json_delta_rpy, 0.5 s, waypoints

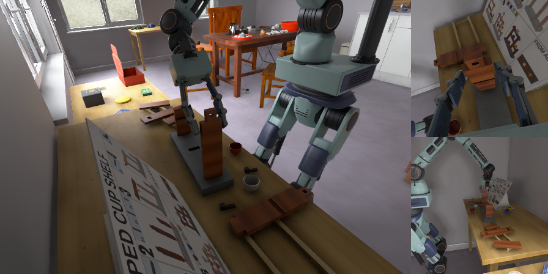R 569 114 192, 12 70 -71, 99 -16 1, 62. Base. Camera 824 525 459, -43 -73 -54, -84 54 -5

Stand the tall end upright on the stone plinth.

{"arm": {"position": {"x": 3.4, "y": 16.4, "z": 46.0}, "rotation": {"roll": -14.8, "pitch": 3.0, "yaw": -0.4}}}
